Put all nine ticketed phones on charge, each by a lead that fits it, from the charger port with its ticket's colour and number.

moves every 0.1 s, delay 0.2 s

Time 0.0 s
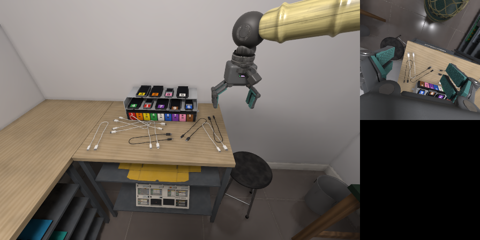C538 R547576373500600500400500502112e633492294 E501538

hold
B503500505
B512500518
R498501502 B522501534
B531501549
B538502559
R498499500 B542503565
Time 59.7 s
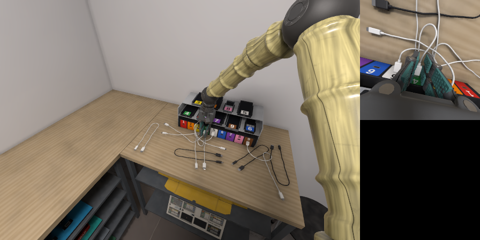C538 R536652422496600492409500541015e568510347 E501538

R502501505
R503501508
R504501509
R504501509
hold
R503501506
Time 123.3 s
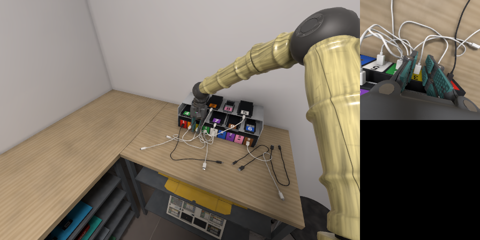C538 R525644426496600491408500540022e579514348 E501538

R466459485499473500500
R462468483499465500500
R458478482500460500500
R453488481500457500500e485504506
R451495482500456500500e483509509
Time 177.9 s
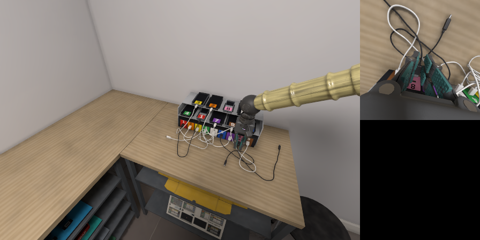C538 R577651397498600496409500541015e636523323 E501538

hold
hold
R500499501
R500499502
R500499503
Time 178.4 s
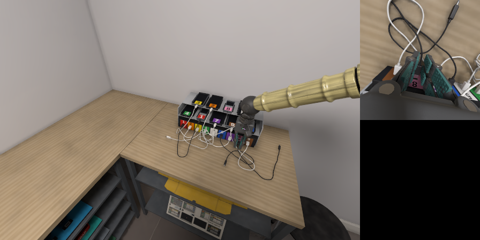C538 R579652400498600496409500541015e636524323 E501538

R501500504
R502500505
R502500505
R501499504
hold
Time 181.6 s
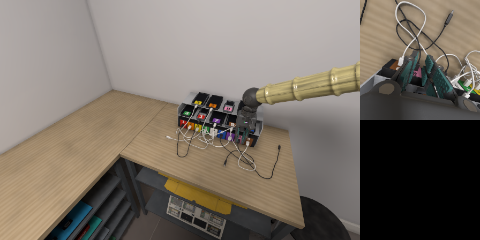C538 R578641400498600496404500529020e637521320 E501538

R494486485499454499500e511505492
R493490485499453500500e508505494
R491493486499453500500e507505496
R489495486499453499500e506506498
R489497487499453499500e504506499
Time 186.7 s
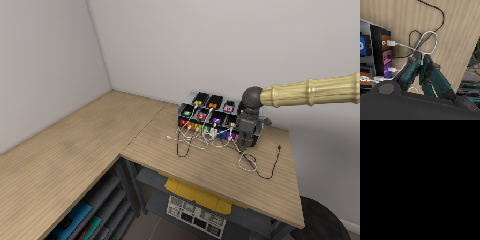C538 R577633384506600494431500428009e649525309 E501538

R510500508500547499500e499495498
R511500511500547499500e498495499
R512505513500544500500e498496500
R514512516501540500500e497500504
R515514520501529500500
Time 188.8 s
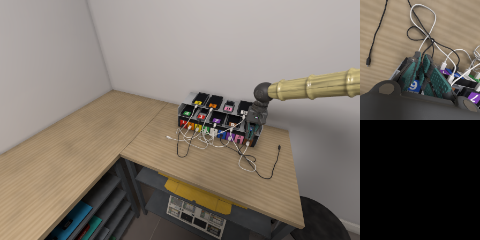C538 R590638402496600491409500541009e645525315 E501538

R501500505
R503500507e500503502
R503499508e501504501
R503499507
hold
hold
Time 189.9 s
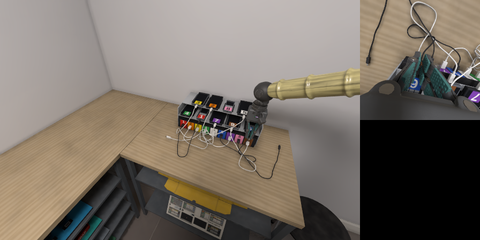C538 R591638403496600491409500541009e645526315 E501538

hold
R500500499500500500511
hold
hold
R499499500
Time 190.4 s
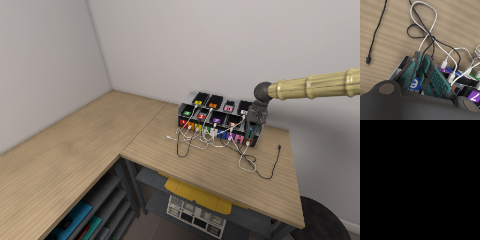C538 R591638403496600492409500541014e645525315 E501538

R498491498
R497475494
R505462492e508487481
R519456493500501500500e514490474
R535465495500502500500e518496472
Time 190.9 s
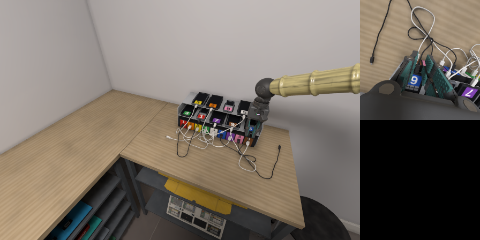C538 R591629401496600492409500541020e647522310 E501538

R549479497e521504473
R557491498500502500500e522510476
R558498499500503500500e520513479
R557505498499503499500e518515483
R554516498499502499500e516518487
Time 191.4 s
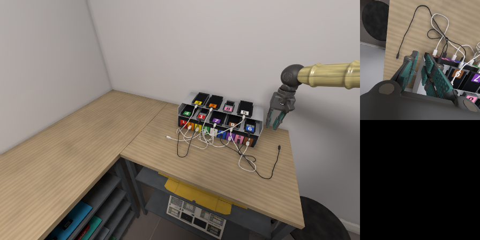C538 R614619399495600493410499544020e655523298 E501538

R542531499500502499500e512519495
R526546500500502499500e507520504
R511552500500502499500e503518510
R503552500e500517513
R499543500e499514512
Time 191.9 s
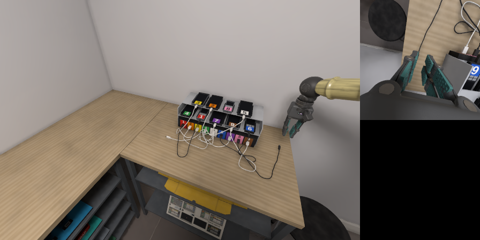C538 R636634398495600492412500548020e663532293 E501538

R499533500
R499521500
hold
R499500500
hold
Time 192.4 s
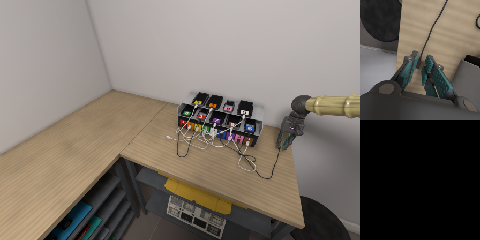C538 R636653398496600492412500548020e662539299 E501538

hold
R499507498
R498513496
R498514497
R498511499
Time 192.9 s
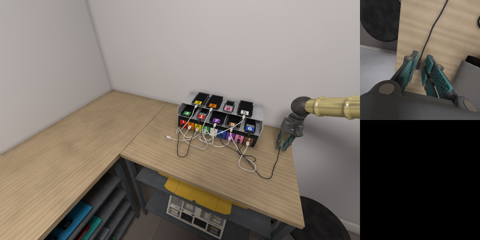C538 R636655398496600492412500548020e662540300 E501538

R499508499
R499505499
Re502504499
hold
hold
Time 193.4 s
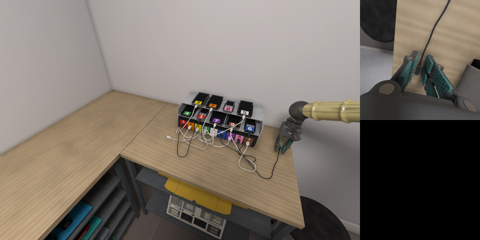C538 R636659397496600492412500548020e663541301 E501538

R500501500500500500490
R500501500500500500490
R500501500500500500490
R499501500500500500490
hold
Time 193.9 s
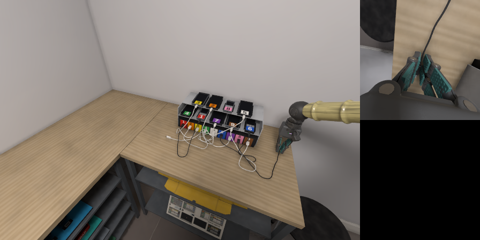C538 R636659397496600493412500548010e663542301 E501538

hold
R499498499
R499483498
R498464496
R493451485e508484474
R488448474e512485465
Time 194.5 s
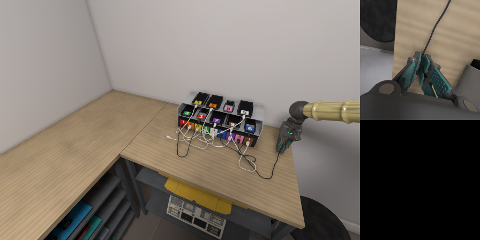C538 R635657397496600493412500548009e663540299 E501538

R486449467e512486461
R483451466e511488462
R475453472498499500500e505487473
R467456484498498500500e496482490
R459470506e483476516
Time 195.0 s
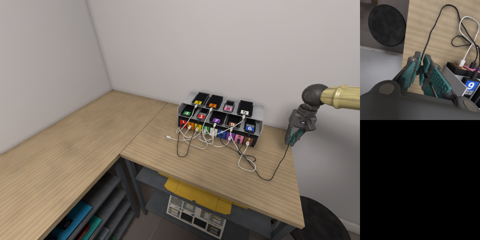C538 R628628382496600494412500548009e669531278 E501538

R453485526499498500500e471474539
R448495535e466477548
R446499534500498501500e465483548
R444499527e466486543
R441500521501499501500e467488538
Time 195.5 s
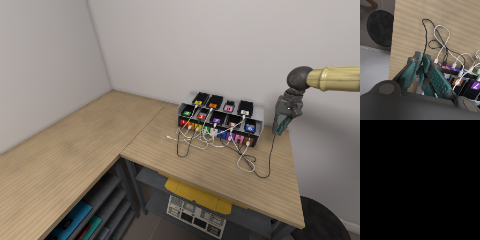C538 R605617391497600491411501545009e654519296 E501538

R439500516501499501500e466489535
R437500513501498501500e465489533
R438500514e463492533
R443500519500499501500e462495534
R463501533500499501500e467504533
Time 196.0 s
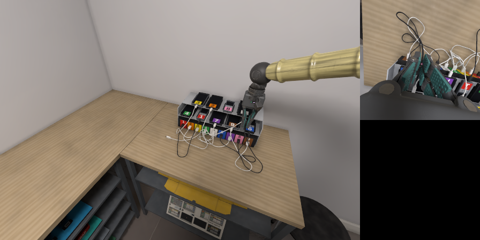C538 R576617400497600492410501543009e639514312 E501538

R484503546e473512532
R502515544501499501500e483519527
R510525536e490522522
R512521529e494519517
R510510523e495513512
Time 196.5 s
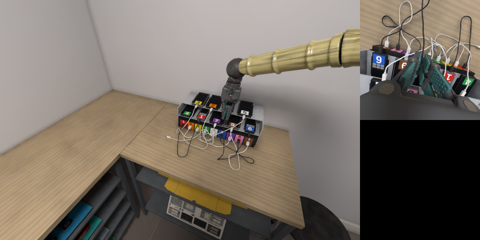C538 R561619418496600491409500541009e623517330 E501538

R506503513e497507506
Re499503502
hold
hold
hold
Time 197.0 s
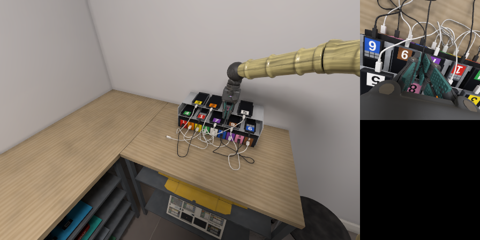C538 R565625428496600492409500541009e620523335 E501538

hold
R500500502
R500500505
R501500506
R502500505
R502499504
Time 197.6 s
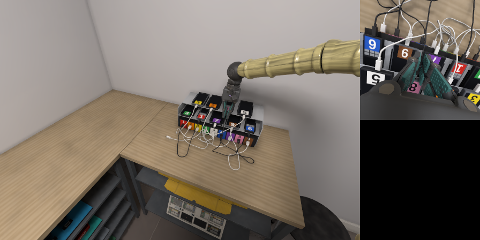C538 R565625430496600492409500541009e620524336 E501538

R502499504
R501500504
hold
hold
hold
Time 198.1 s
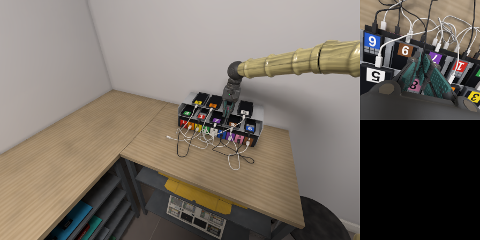C538 R566625432496600492409500541009e619524337 E501538

R502500504
R503500507
R503500508
R503500506
R503500506
hold
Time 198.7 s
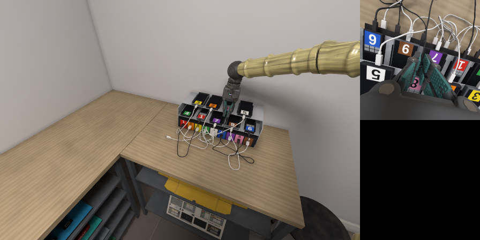C538 R567625433496600491409500541009e619525338 E501538

R501500502
R500500499
hold
hold
hold
R499499500500500499511
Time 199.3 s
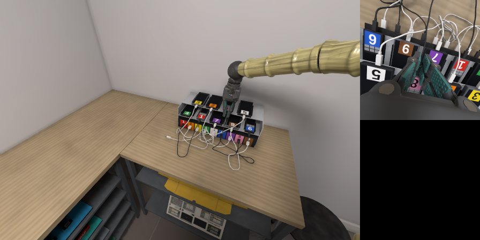C538 R567625432496600492409500541009e619524337 E501538

hold
R499500499500500500500
hold
R499491498e503499498
R498475497e503491493
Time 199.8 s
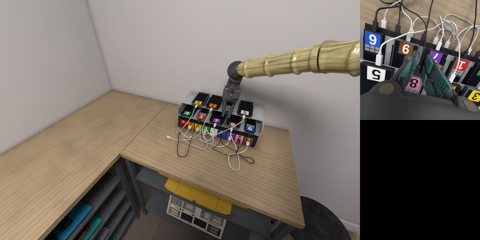C538 R567625432497600492409500541020e619524337 E501538

R499465486500496500500e508484485
R502464471500487500500e518481476
R508473457500478500500e527484469
R512485448500469500500e535490465
R514494443499464499500e538498464
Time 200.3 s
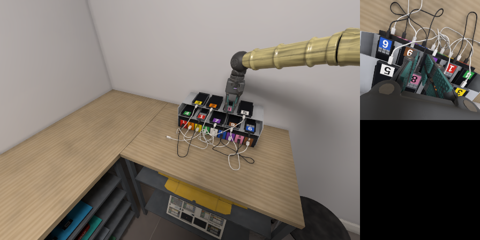C538 R568610421498600492403500524020e626517327 E501538

R514497443499463499500e538502464
R513498445499467500500e536504464
R511497449499474500500e531505467
R508498457499484500500e524505472
R506500467499492500500e517504479
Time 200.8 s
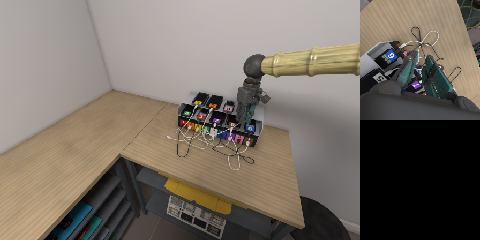C538 R574608394503600493405500468020e643517311 E501538

R503500478e510502487
Re503500496
hold
hold
hold
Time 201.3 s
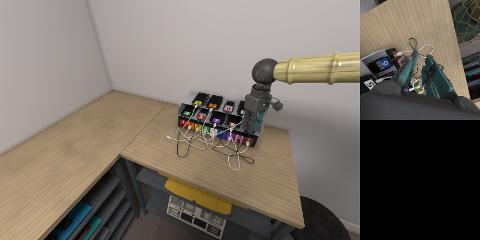C538 R576608382503600493410500457020e651518300 E501538

B501500503
B505500513
R499500500 B509500527
R498501502 B513501541
B517501554
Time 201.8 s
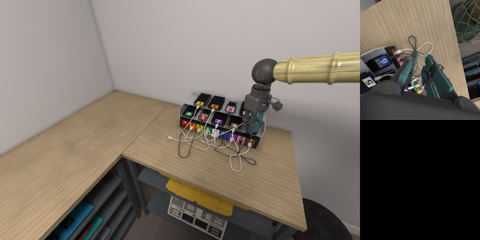C538 R576608382503600493410500457020e651518301 E501538

B521501563
R498500501 B524502570
R498500501 B525502575
B525502576
B525502576
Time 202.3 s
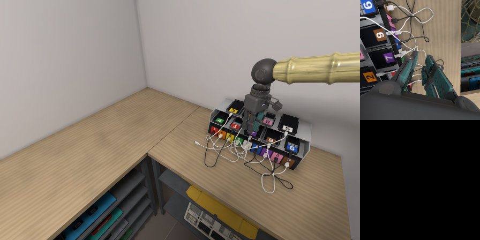C538 R575608382503600492410500457020e651518300 E501538

B525502572
B523502566
B519502556
B515501544
R500498497 B511501530
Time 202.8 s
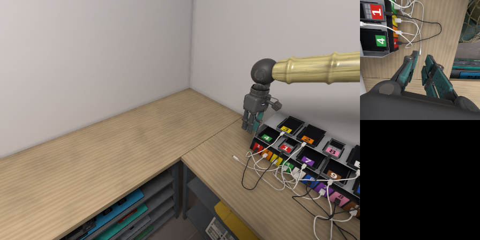C538 R575609382504600492410500457020e651518300 E501538

R501499498500500500500 B506501516
R502499498
hold
hold
hold
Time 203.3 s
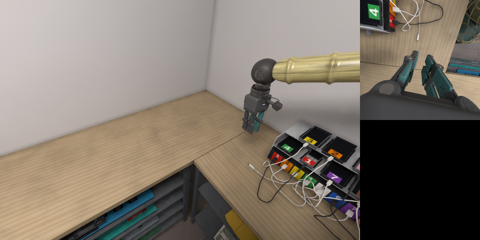C538 R576608381504600492410500457020e651518301 E501538

hold
B500500500 E492502
E470508
E437517
E404526
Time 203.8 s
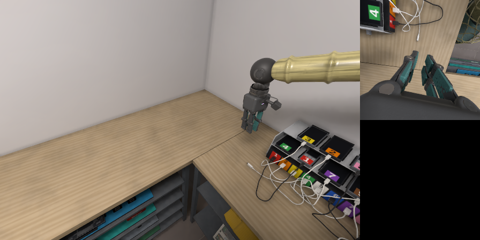C538 R570608384504600492411500454020e648518306 E499538

E380533
E370536
E375534
E396529
E430519
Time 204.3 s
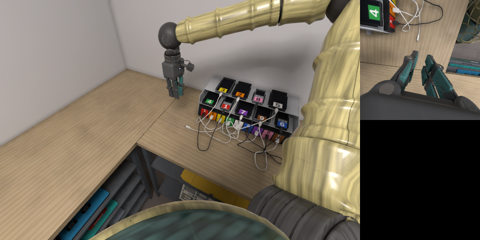C547 R485606401507600495447500415020e592515373 E468547

hold
hold
hold
hold
hold
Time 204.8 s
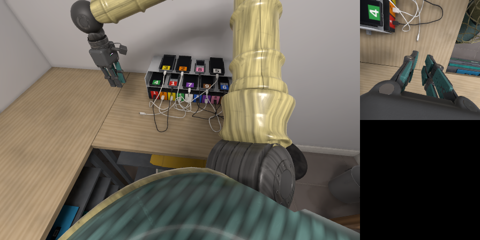C551 R435605389508600498475500403020e546514395 E451551

hold
R501502500
R509513500
R518527500501499502500
R526540501501498504500e528524508
R530546502501497506500e536533509
R531550502501496507500e540536508
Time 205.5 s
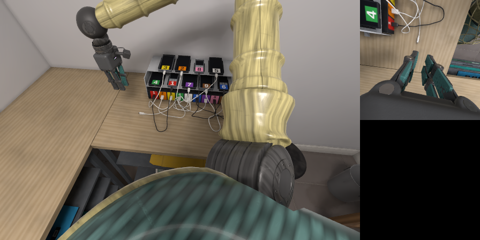C551 R440613389507600499476500403020e552520397 E450551

R530550501502496507500e538536506
R526548500502497505500e528531504
R520543500501498503500e519525503
R511535500e507518504
R505526500
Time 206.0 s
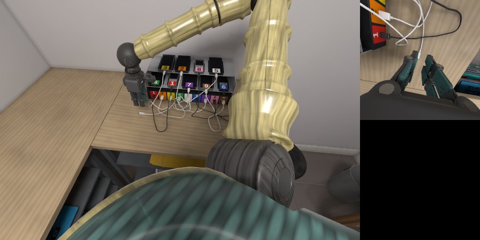C551 R455640389496600501483500402020e569537400 E450551

R501514500
R500504499
hold
hold
R500506499
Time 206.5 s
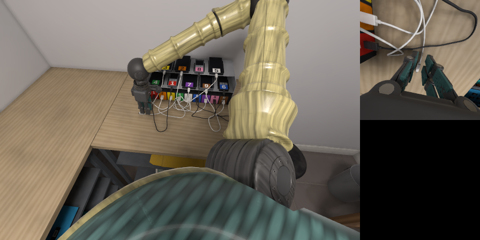C551 R458649390495600501483500401020e568540401 E450551

R500512499
R500513499
R500510499500501500500
R500507499
R500504500
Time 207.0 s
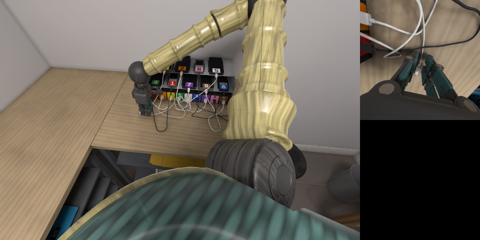C551 R458654389495600501483500401020e566541402 E450551

hold
hold
hold
R499500499500500500480
hold
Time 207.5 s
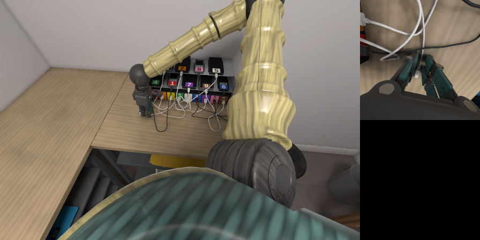C551 R458655389495600501482500402020e566541402 E450551

hold
R500499500
R500491499501501500500
R500476499504504500500e508494496
R500470498510509498500
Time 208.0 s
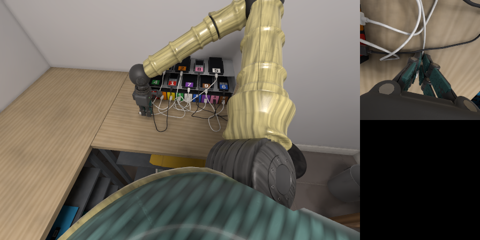C551 R458655389495600501482500402007e565541402 E450551

R500475497517517494500
R498482498522523491500
R497486499524524489500e433459496
R498489499522524487500
R499491501521524485500
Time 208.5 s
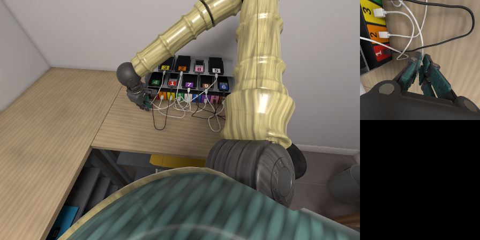C551 R458642389511594532454533418007e549525400 E450551

R499492503519524483500e417478487
R498492504518524482500e420488486
R500494506517524480500e424497486
R501496507515524478500e428506486
R501498508512524477500e436515488
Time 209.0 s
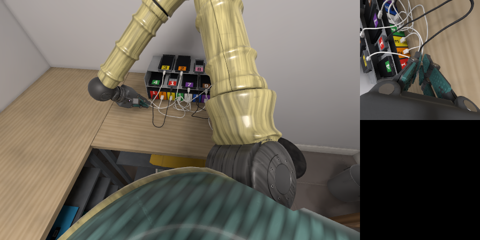C551 R458638391551572547442569456007e515515395 E450551

R501499509510524476500e443522491
R503501510508524475500e444523488
R504503511506523475500e436518477
R505504514504523475500e433519471
R506503519502522476500e438526472
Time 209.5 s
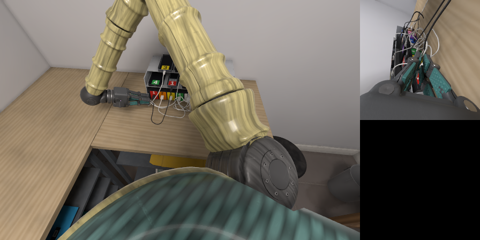C551 R459637397594527520474596495007e474524385 E450551

R508503524500517481500e452527478
R507502525500508491500e471516485
R506500520e484506490
R503498509500499500500
hold
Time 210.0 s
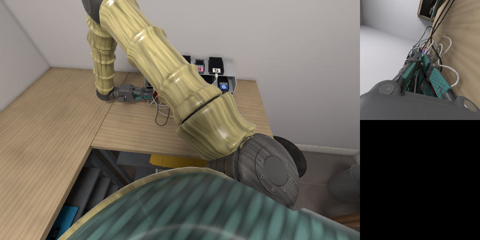C551 R463638408600500494500600500007e454534376 E450551

hold
hold
hold
hold
R500500500
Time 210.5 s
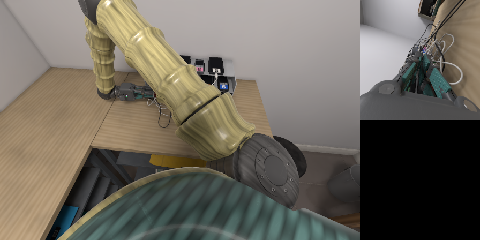C551 R463638409600500495500600500007e452534375 E450551

hold
hold
R500500502e496501497
R499500504e492500493
R499500505e490501492
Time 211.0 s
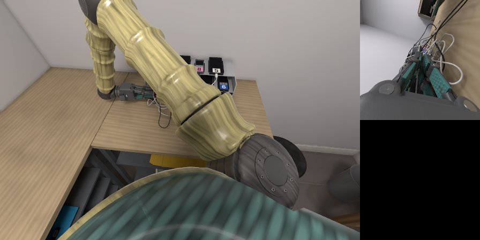C551 R463638410600500495500600500007e452534375 E450551

R500500505e491501492
R500500505e491501492
R500500505e492501493
R500500504e496500496
Re498500498
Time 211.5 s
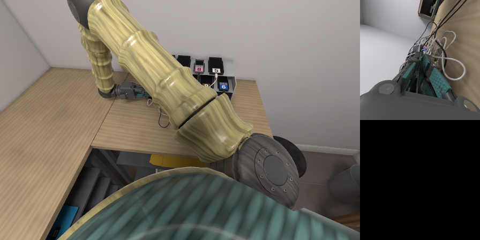C551 R463638412600500495500600500007e447535371 E450551

hold
hold
R501500505e497500497
R501500507e494501494
R501500507e492502493
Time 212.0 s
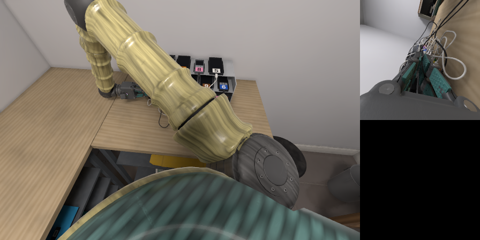C551 R463638413600500494500600500007e446535370 E450551

R501500507e492502493
hold
hold
R501501503e495499494
R500501500e492498490
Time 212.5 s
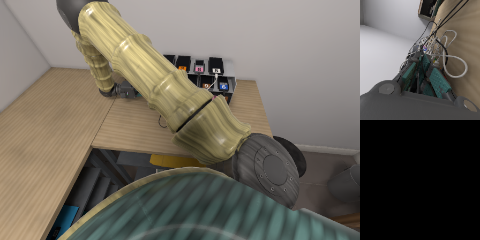C551 R463638414600500493500600500007e443536368 E450551

R500500499e494499493
Re497499496
hold
hold
R500500500500500500512
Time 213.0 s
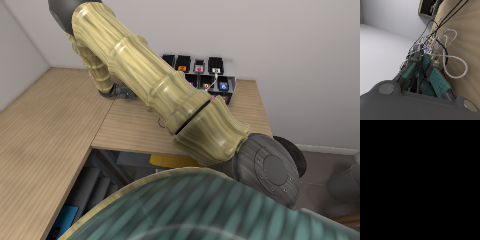C551 R463638413600500495500600500007e440535364 E450551

hold
hold
hold
R492498498e493501492
R476495495e486503485
